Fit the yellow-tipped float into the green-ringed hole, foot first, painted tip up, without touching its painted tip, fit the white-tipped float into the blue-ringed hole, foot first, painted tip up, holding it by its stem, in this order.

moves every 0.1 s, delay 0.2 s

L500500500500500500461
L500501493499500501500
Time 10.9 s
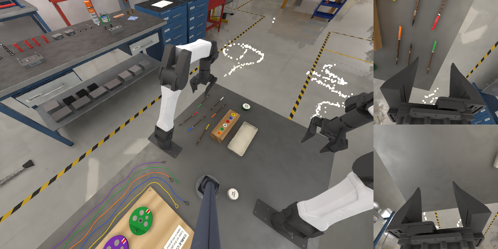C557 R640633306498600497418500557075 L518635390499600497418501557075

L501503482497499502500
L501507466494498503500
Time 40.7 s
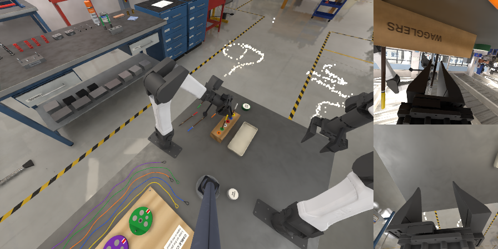C557 R640633306498600497418500557075 L564644357586538466538497592020

L482476511503500505500
L479471511504500507500
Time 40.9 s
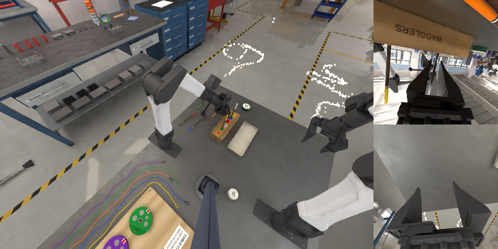C557 R640633306498600497418500557075 L560642359585541466538498592020

L476469511505500510500
L474470509505500511500
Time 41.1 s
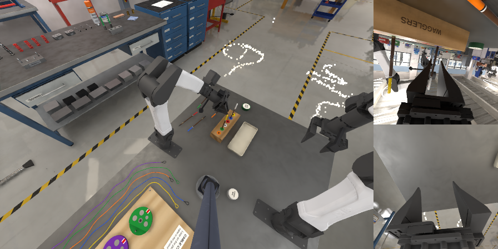C557 R640633306498600497418500557075 L557637361583545467538498592020

L475472508505500511500
L480478506504500509500
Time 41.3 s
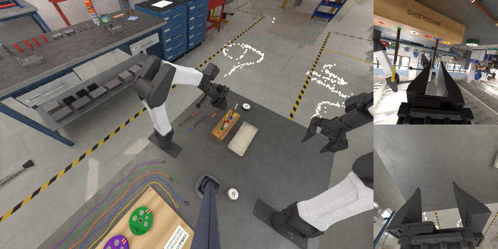C557 R640633306498600497418500557075 L552632363579552468539498592020

L486484505503500506500
L492491503
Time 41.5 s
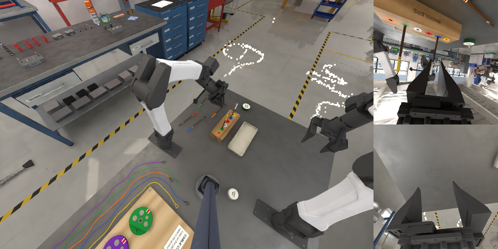C557 R640633306498600497418500557075 L548628364576558469539498592020

hold
hold
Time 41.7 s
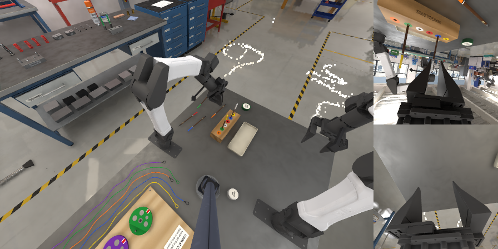C557 R640633306498600497418500557075 L546626364574560470539499592020

hold
hold
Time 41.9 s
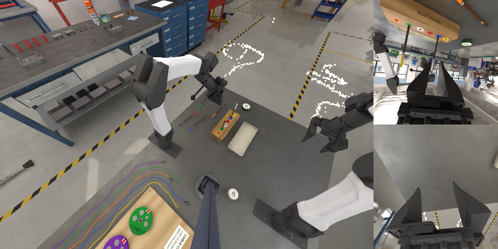C557 R640633306498600497418500557075 L546626364574560469539499592020

hold
hold
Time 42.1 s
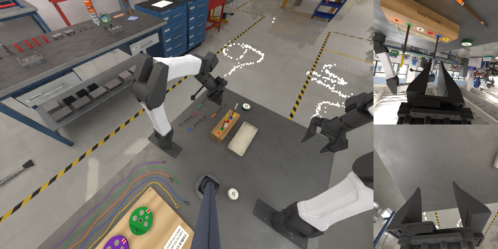C557 R640633306498600497418500557075 L546626364574560469539499592020

hold
hold
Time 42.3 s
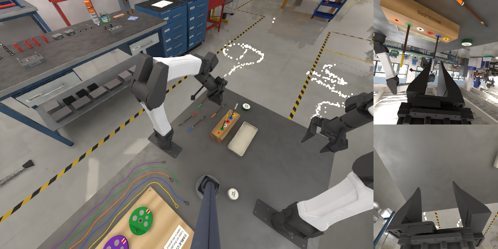C557 R640633306498600497418500557075 L546626364574560469539499592020

hold
hold
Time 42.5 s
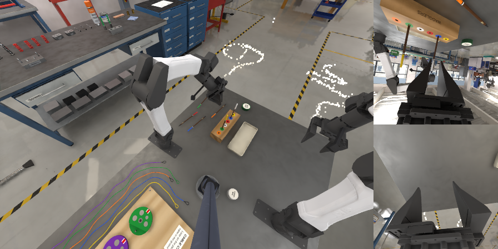C557 R640633306498600497418500557075 L546626364574560469539499592020

done
